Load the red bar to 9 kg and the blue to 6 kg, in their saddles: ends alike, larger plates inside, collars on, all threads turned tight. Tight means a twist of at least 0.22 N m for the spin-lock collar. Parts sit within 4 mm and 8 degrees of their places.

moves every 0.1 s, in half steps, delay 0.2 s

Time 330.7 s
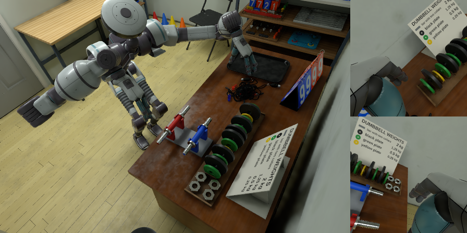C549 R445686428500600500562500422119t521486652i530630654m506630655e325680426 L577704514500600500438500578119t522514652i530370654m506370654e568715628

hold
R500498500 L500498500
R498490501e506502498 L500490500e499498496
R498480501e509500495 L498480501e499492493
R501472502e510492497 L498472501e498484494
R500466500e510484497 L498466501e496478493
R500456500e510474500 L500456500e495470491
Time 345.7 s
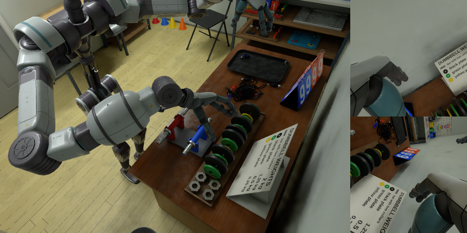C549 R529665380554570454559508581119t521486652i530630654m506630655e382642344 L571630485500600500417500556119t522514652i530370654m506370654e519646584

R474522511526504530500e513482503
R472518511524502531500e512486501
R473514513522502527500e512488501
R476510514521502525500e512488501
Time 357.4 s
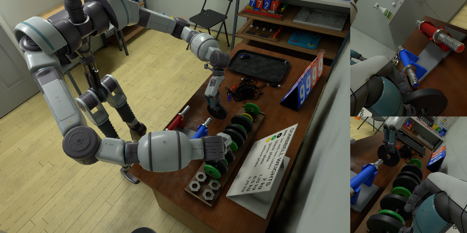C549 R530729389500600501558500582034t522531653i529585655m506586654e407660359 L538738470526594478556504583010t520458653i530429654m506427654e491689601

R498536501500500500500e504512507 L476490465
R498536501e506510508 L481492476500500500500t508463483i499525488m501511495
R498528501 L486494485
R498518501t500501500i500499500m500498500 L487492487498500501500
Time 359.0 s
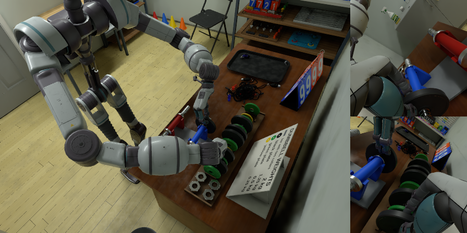C549 R529741390500600500558499581013t521539654i529573655m506573655e407664361 L522738448524594474554509583009t522459653i528429654m506428654e491698588

Rt505538484i499477490m501488494 Lt499500500i506500500m500497501
Lt499499499i503499500
Lt500499499m500498500
Ri503476489 Lt500501499i501497500m500496500
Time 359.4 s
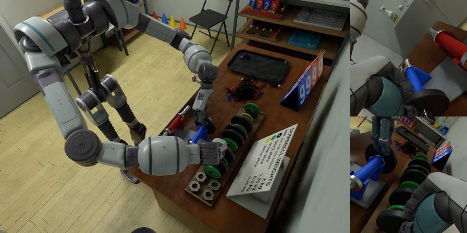C549 R529741390500600501558499581010t521542652i529571654m506572654e407665361 L521738447524594475554508584014t522462654i535429654m506427654e491698586

Lt500505500i500492500m500493500
Lt500506500i498490500m500493500
Lt500503500i496493500m500496500
Li496497500
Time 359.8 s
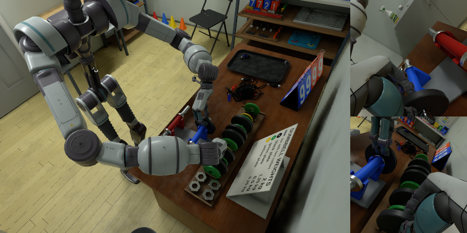C549 R529741390500600501558499581009t522542653i531572654m507572654e407665361 L521738447524594475554508584019t522464653i536425654m506422654e491698586

Lt500499500i497500500
Li498500500
hold
hold
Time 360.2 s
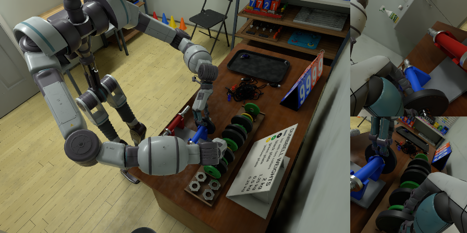C549 R529741390500600500558499581009t522542653i532571654m507572654e407665361 L521738447524594476554508584028t522467653i531418654m506418654e491698586

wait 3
R500496500 L500498500
R502486499 L500486500
R502472499 L500472500t500502500i499497500m500498500
R502450499 L503452501t500503500m500497500
R500428500t505537484i497477490m500487494 L505438502i500497500m500497500
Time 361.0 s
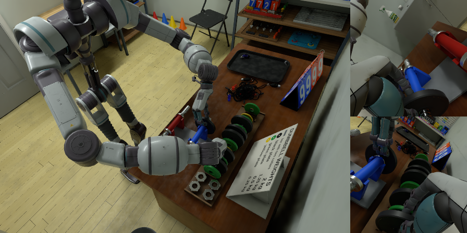C549 R528741390500600500558500581010t522542653i532571654m507572654e407665361 L521737447524594476554508584027t522466653i530418654m506418654e492698586

R494410501e492456479 L527428500502502499500
R485394501e485450474 L554434500
R464396500e464452464 L586456498504502498500
R441412498t506538483i492479490e444460459 L603486496504502498500
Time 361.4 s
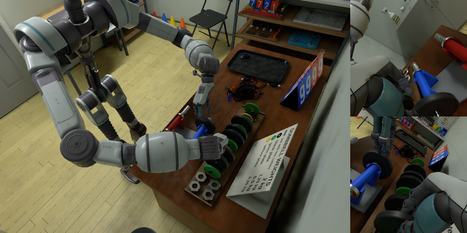C549 R528727390501600500558500581010t522541653i537569654m507573655e404657356 L525723447525594476555507583033t522469653i530415654m506415654e498692584

R413452496e421478457 L612508496504502498500
R396484493e406492459 L612512496504502496500
R392516493501498502500e403504466 L609518495504502496500
R395538496e407512474 L607524496504502496500
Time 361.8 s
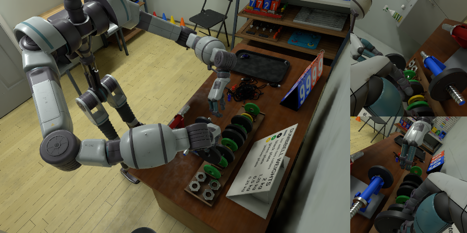C549 R518713389501600500558500581010t521541653i529571654m507571654e394652350 L544721447525594477556505583034t522469653i530415654m506415654e502689578

R404550496t507538483i502477490m500491495e415516482 L603524496504502496500
R413556496e420516488 L595518498
R423562498e432518493 L566516499
R435560499e445518496 L540512500501500497500
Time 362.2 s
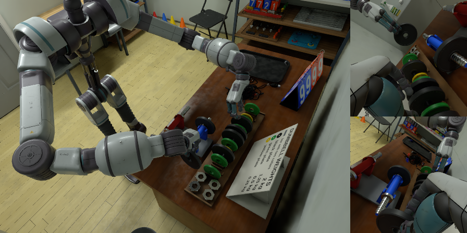C549 R494722388500600500558500582009t523541653i528571654m506570653e370655344 L569725446526594479558502581034t522469653i530415654m506415654e508686563

R454540498e463512498 L518504500
R473524500e479506499 L505502502
R489506501500498500500e493500499
hold
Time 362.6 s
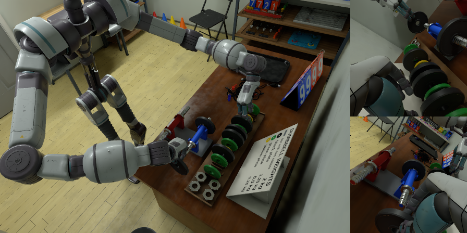C549 R483734387500600500558500582009t524541653i530571654m506570653e362658343 L577727446527594480559501581034t522469653i530415654m506415654e510685560

R499492503500500500500
hold
Rt504538483m500491496
hold
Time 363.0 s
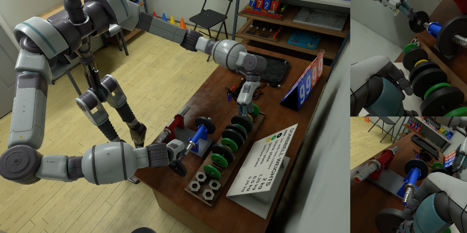C549 R482736387500600501557499582009t524541653i530571654m506570653e361658343 L577727446527594480558501581034t522469653i530415654m506415654e510685560

hold
hold
hold
R500492500 L499500503
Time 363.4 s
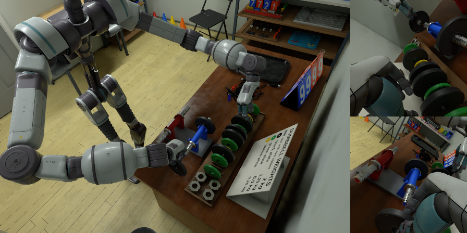C549 R482736387500600501557499582009t523541653i530571654m506570653e361658343 L577727446527594480558501581034t522469653i530415654m506415654e510685560

hold
hold
L500500500
R502492508500498500500 L495502503
R506494517500496500500 L488506508
